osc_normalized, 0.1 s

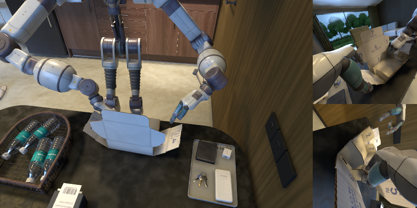R 622 63 58, 64 -7 -76, 11 99 1, 0, tips 22 50 152, 27 67 155, 9 56 78. L 558 390 148, 11 -44 -89, -82 47 -33, 53, tips 21 -8 154, 21 -108 155, 8 -54 93. Base. Camera 1261 336 910, -72 -5 -70, -7 100 0

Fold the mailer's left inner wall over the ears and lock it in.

[0.000, 0.000, 0.000, 0.000, 0.000, 0.000, 1.00, 0.000, 0.000, 0.000, 0.000, 0.000, 0.000, 0.000, 0.000, 0.000, 0.011, 0.119, -0.060, 0.000, 0.000, 0.000, 0.11, 0.000, 0.000, 0.000, 0.000, 0.000, 0.000, 0.000, 0.000, 0.000, 0.000, 0.000, 0.000]
